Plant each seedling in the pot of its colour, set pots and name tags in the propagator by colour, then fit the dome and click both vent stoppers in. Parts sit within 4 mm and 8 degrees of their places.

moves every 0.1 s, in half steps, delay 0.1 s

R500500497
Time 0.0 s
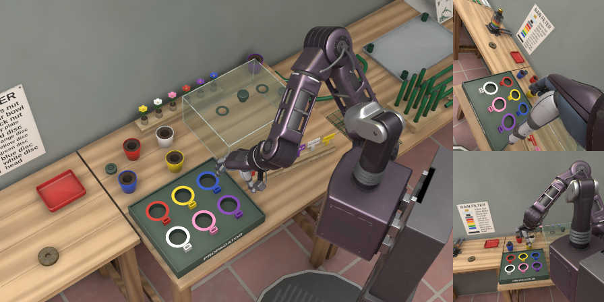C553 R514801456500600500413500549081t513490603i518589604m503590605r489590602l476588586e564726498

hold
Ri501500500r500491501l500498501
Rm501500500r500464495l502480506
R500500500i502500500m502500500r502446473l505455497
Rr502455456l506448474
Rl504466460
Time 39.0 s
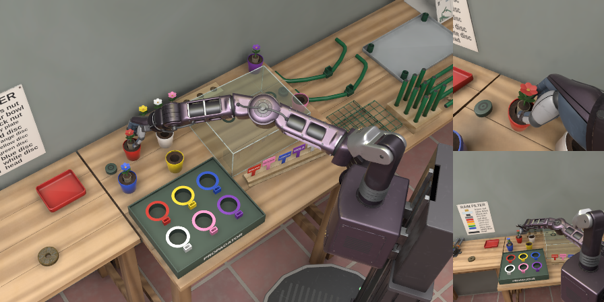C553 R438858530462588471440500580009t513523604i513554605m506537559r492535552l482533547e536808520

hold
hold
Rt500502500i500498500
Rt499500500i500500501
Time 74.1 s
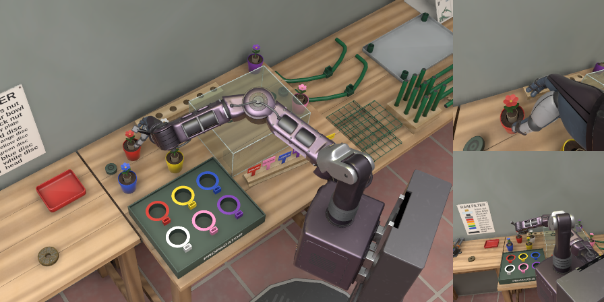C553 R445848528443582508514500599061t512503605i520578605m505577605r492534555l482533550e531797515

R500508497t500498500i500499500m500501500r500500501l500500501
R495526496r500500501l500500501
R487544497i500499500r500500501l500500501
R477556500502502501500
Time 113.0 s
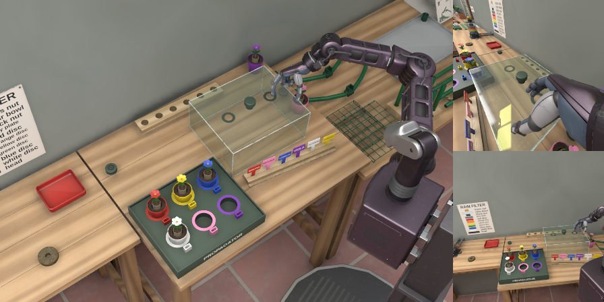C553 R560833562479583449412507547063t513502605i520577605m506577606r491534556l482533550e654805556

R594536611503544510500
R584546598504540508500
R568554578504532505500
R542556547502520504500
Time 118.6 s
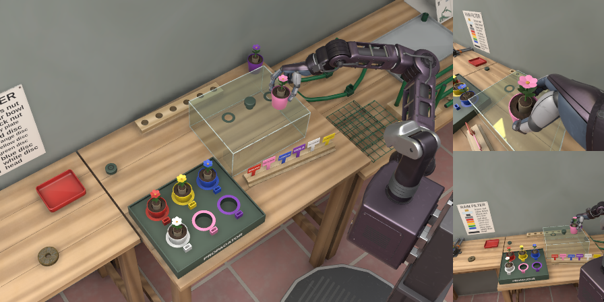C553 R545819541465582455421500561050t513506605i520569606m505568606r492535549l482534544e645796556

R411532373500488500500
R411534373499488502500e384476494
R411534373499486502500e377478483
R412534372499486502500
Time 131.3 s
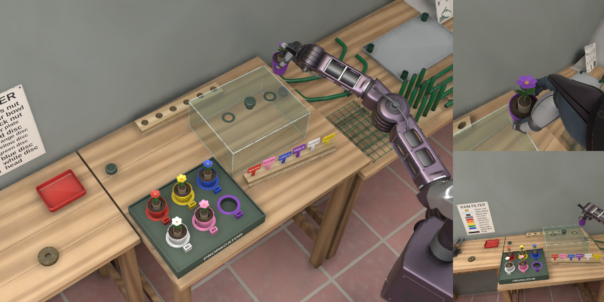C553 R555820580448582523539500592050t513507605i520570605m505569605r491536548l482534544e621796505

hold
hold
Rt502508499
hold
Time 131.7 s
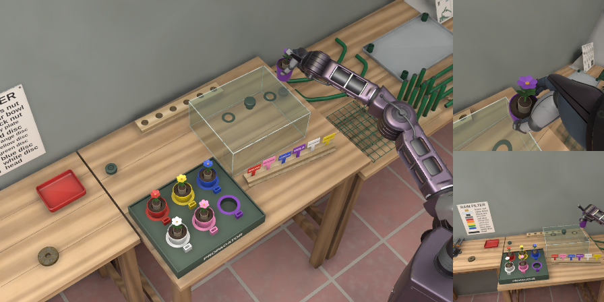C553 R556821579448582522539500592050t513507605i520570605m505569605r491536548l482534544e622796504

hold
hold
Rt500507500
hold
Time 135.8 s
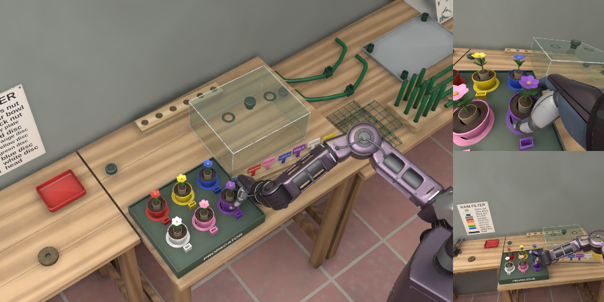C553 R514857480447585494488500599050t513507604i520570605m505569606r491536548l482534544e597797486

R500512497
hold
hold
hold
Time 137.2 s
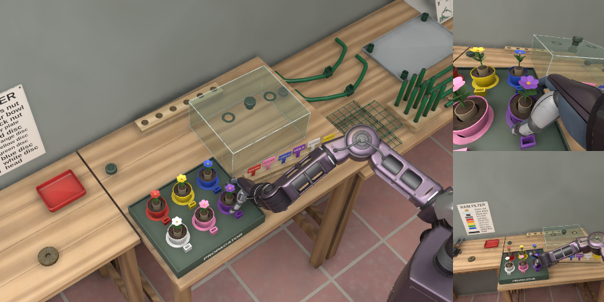C553 R514859480447585494488500599064t513501604i520577605m505577606r491535552l482534547e597798486

R527452501l500500501
R533436503r500500502l500500501
R538432494
R540432481e533436500
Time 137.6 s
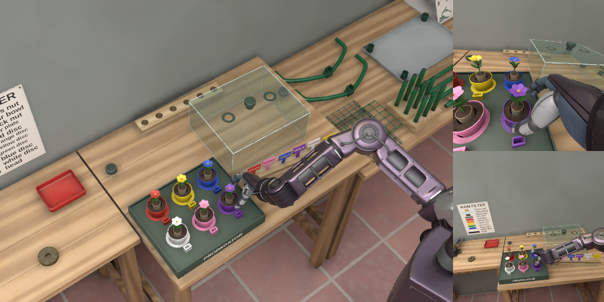C553 R519850481447585494488500599063t512501605i520577605m505577606r491535554l481534548e603790489

R543444470r500499501l501500501e527434491
R543460467e523442487
R532478474e517462491
R517490488l500499501
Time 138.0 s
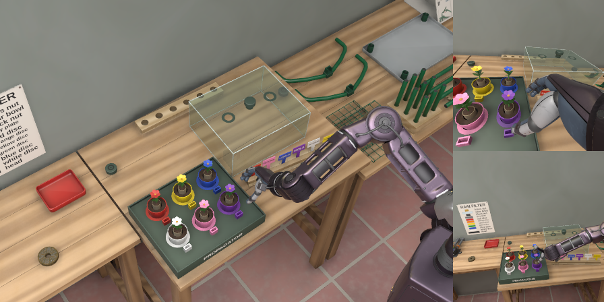C553 R527840476447584494488500599063t512501605i520577605m505577606r491535555l482534549e607779487

Rr500499501
hold
hold
R517500511500498500500t500506500i500494500m500494499
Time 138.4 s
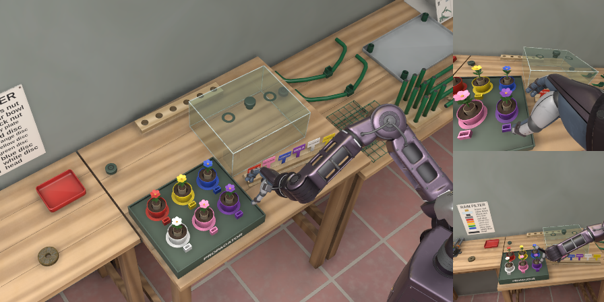C553 R528839475447585494488500599063t513501605i520577605m505577606r491534556l482533550e608778487

R537502531502494501500t500512500i500488500m500488499
R568504560503492502500t500512500i500488500m500488500
R589506581503490502500t500511500i500488500m500488500
R605508594503488502500t500510500i500488500m500488500e635514571
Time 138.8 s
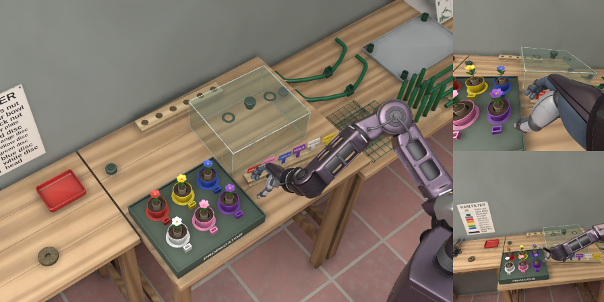C553 R536840483447584493485499599041t513512605i520566605m505566605r491534556l482533550e620779496

R611508598503486502500t500509500i500489500m500489500e655544574
R614508601505486504500t500509500i500495500m500495500e670578568
R615510604505486504500t500504500i500496500m500496500e680598551
R615510606505488504500t500504500e678600524
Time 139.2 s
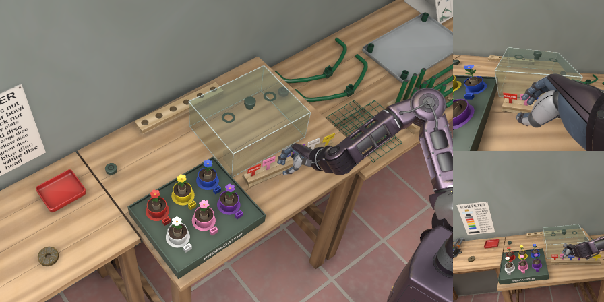C553 R557842502446583490476496597020t513522605i520555605m505555605r491534556l482533550e652791509

R613508605505488504500t500503499i499497499m500497499r500500499l501500499e671590498
R615508604505488504500t500501500i500499500m500499500l501500500
R615508604505486504500t500501500
R610508600505486504500
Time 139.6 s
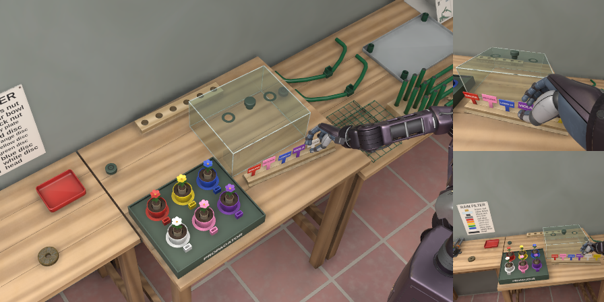C553 R579844523444582487468493594015t513525604i520553605m505553605r491534555l482533550e682807506

R600510593505488504500
R576514569503492502500
R549518545503494500500
R523514520
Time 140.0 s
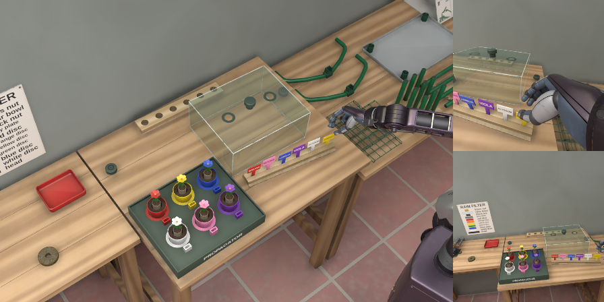C553 R596846539443581484461490592015t513525605i520553605m505553605r491534555l482533550e694815500

R507506508
hold
hold
hold
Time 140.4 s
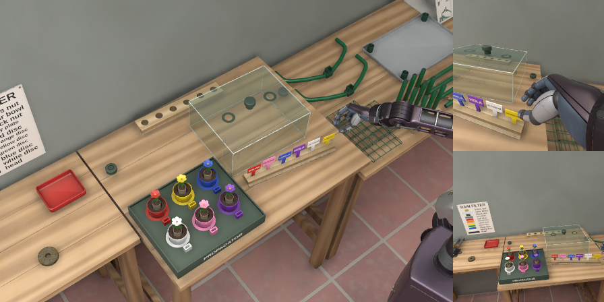C553 R598847541444581484460490591015t513525605i520553605m505553605r491534555l482533550e695815500

hold
hold
R497500498
hold
R497500498
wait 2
R492522497
R488546496500502500500
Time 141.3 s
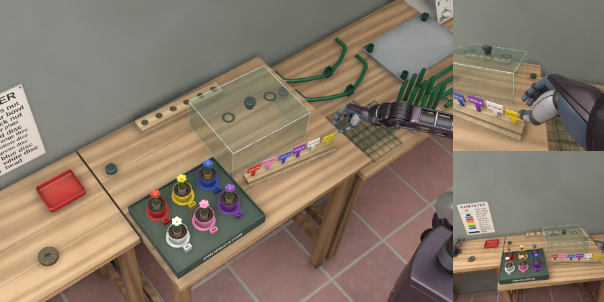C553 R598847541444581484460490591015t513525605i520553605m505553605r491534555l482533550e694815500

R479560494
R475552493
R481532493
R489512494
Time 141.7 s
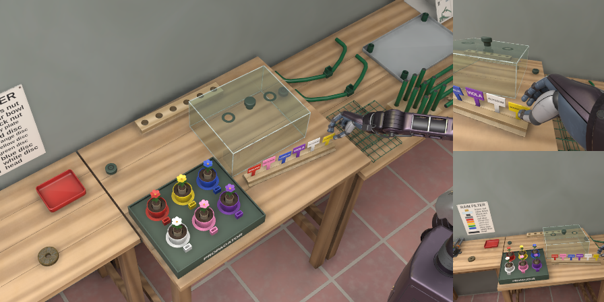C553 R594858540444581485461490591015t513525605i520553605m505553605r491534555l482533550e690814503

hold
hold
hold
Rt500505500i500495500m500495500
hold
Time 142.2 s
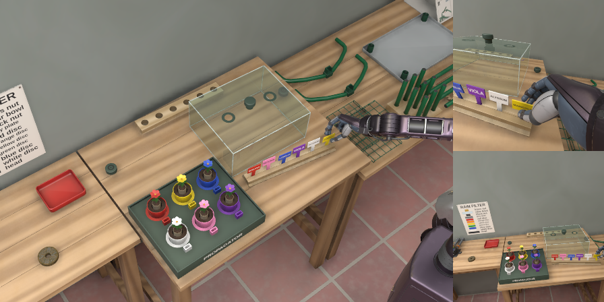C553 R593858540444581485461490591013t513526605i520552606m505552605r491534555l482533550e690814503

Rt500505500i500494500m500495500
Rt500505500i500494500m500494500
Rt500505500i500494500m500495500
Rt500505500m500495500
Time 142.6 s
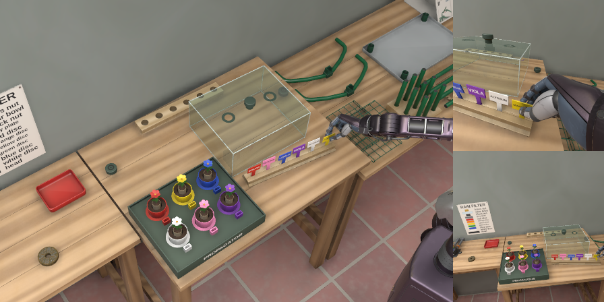C553 R593858540444581485461490591001t513532605i521545606m505545606r491534555l482533550e690814503

R498490499t500503499m500499499
R500474497t500506497i498496498m500497498l500500499
R500452497t501510496i498495498m499496497r500500497l500500498
R498436496
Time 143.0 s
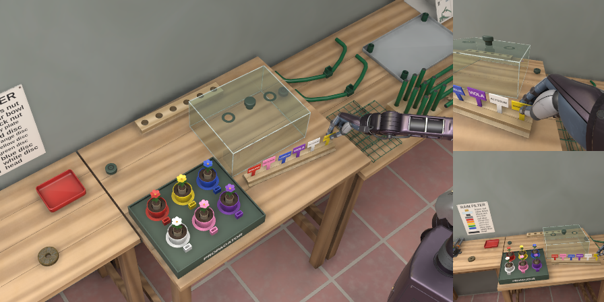C553 R593854540444581485461490591000t512533604i520543606m506544605r491534555l482533549e691814502

R483422489m499495498l501500498
R462408478500498500500r500500498l501500498
R429408461500496500500i499495498r500500498
R402428444498494499500
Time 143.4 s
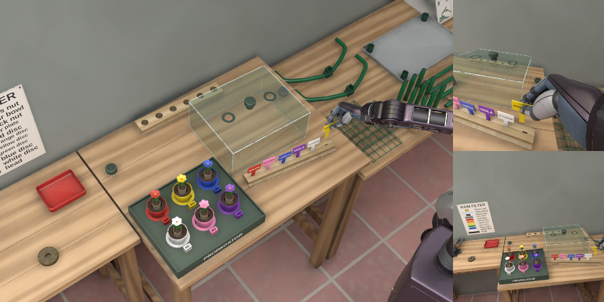C553 R587838536444581484460490591000t513533604i520543606m505544605r492533552l483533547e687809504

R380456433498494499500r500500498l500500498
R371480425498494499500
R367496423500494500500e377454521
R369508424500494500500r500501498l500501498e372460512
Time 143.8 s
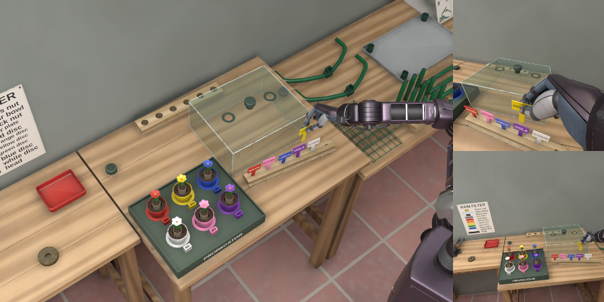C553 R564832523446582481456491590000t513533604i520543606m505544605r492533550l482533545e666800510

R369512424500494500500e366470503
R371514425497496500500e366480493
R371514425497496500500e365484482
R371512425500494500500r500501499l500501499
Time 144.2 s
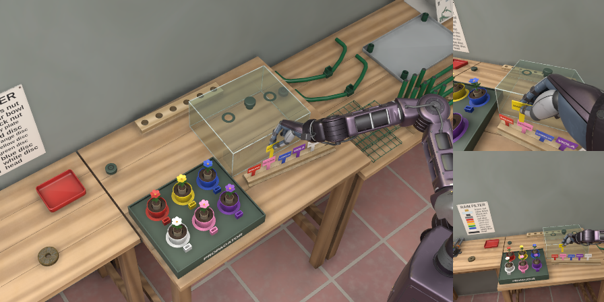C553 R539835508447582478453493588000t513533604i520543606m505544605r492534548l482534544e640795509

R369512424500494500500
R369512424500494500500
R369514424500494500500
R371514425500494500500
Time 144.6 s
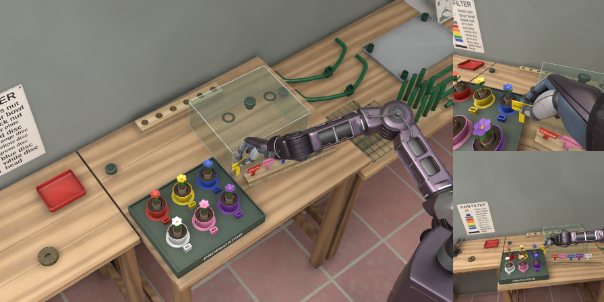C553 R514838494448582476449494586000t513533604i520543606m505544605r492535547l482535543e614796499

R374512428500494500500r500501499
R381510431499496502500
R404514444499496502500
R435522463
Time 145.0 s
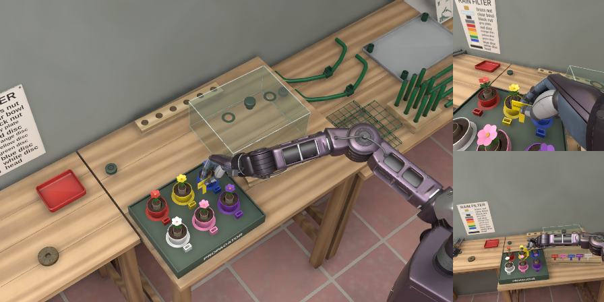C553 R491841480449582473446495584000t513533604i520543606m505544605r492536547l482535543e593801483

R465522483
hold
hold
hold
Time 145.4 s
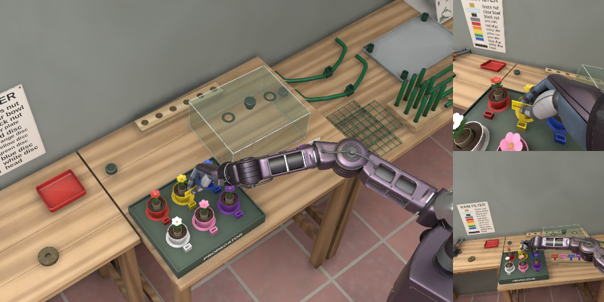C553 R487844478449582473446495584000t513533604i520543606m505544605r492536547l482535543e589804478

R501498498
hold
hold
R503498500
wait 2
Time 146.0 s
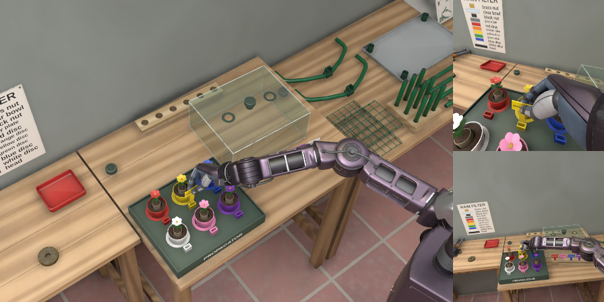C553 R487844479449582473446494584000t513533604i520543606m505544605r492536547l482535543e590804478

hold
R502510497
R502522497500502500500
R502532497
R501530498
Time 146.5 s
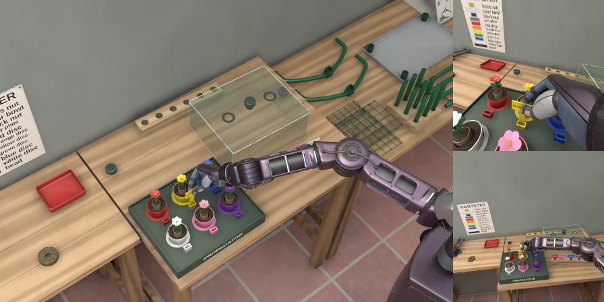C553 R487846478449582473447494584000t513533604i520543606m505544605r492536547l482535543e589806479

R501526498
R501518498
R501512498
hold
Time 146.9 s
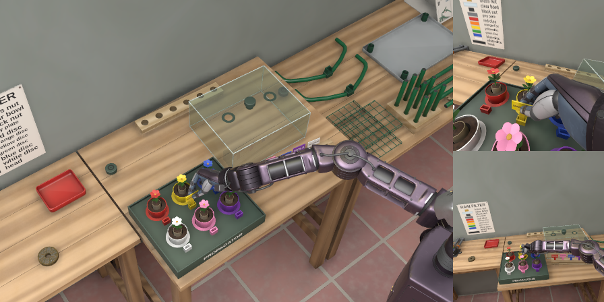C553 R487851479449582473447494585000t513533604i520543606m505544605r492536547l482535543e589808479

hold
Rt500507498i499497499m500496498
Rt500502499i500499499m500499499
Rt500499500i500501500m500501500
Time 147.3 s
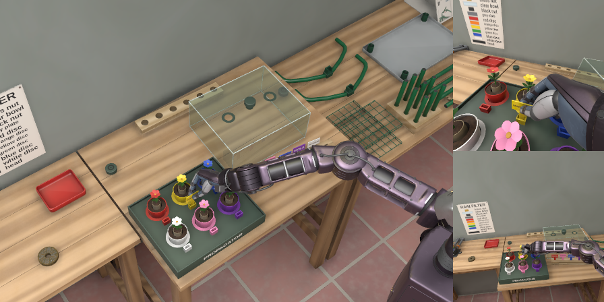C553 R487851479449582473447494585000t513533604i520543606m505544605r492536547l482535543e589808479

Rt500497500i500503500m500503500
Rt500495500i500505500m500505500
Rt500492500i500509500m500509500r500499503l500500502
Rt500495500m500507500l500499503
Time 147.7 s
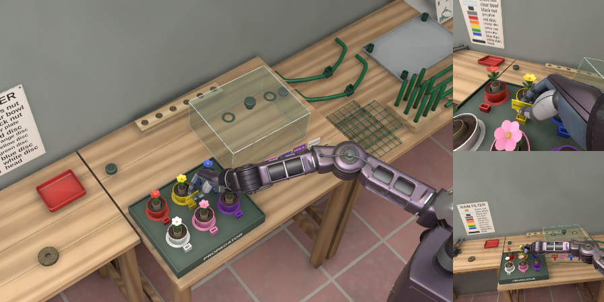C553 R487852479449582473447495585005t513529604i520547605m505548605r492536547l482535543e589808479

Rm500504500r500498506l500498505
Rr500499503l500499503
Ri499500500
R504494498r500500502l501500501
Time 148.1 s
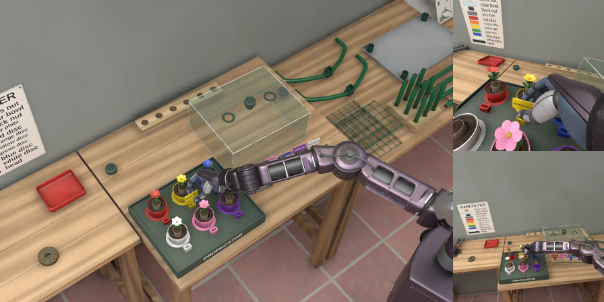C553 R487851479449582473447494585016t513525604i520554606m505553605r492534552l482533547e589808479

R513478503r500499502
R524460508502502501500r500499502l500500501
R530448513r500500502l500500501
R538446519501502498500l500500501e532454530
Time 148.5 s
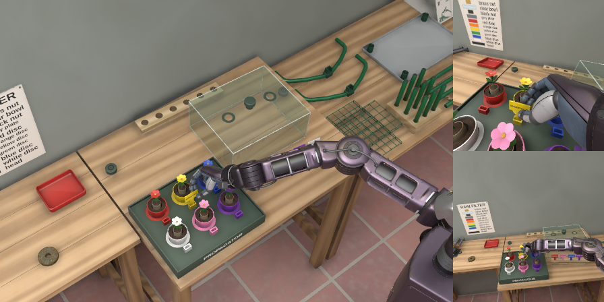C553 R491845480448582474448494585015t513525604i519553606m505553605r492533554l482533548e593804483

R563454533502502497500l500500501
R594466552504504495500l500500501
R621482569505506494500l500500501
R634494576506506492500
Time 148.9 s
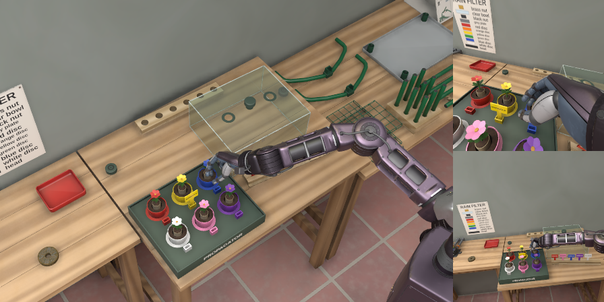C553 R506839490449583477450493586015t513525604i519553606m505553605r492534555l482533549e606796494

R637504578506506492500
R640510578506506492500
R640512578506508492500e629500549
R637512578506508492500e630504537
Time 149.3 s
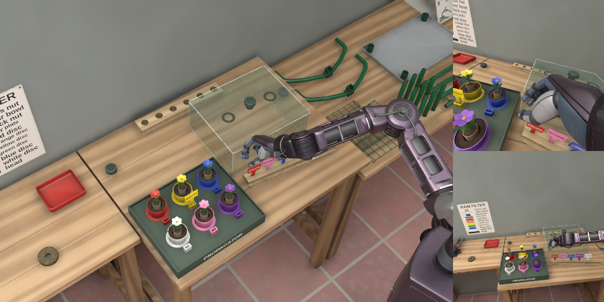C553 R532840505452586483453492588015t513525604i519553606m505553605r492534555l482533550e630795506

R637514578506508492500e633510527
R637514578506506492500e635520518
R632512574506506492500e628524508
R621512569505506494500e620526499
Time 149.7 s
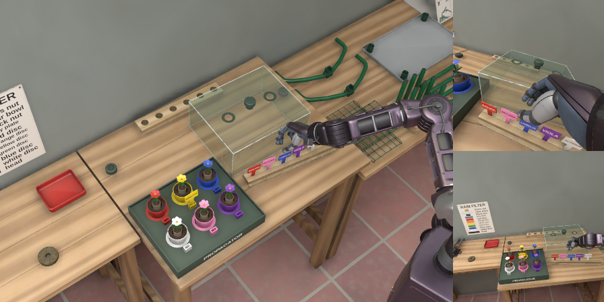C553 R558843521455589489457490590015t513525604i519553606m505553605r492534555l482533550e655798511

R592516551504504495500
R560520534502504497500
R529514515502502497500
hold
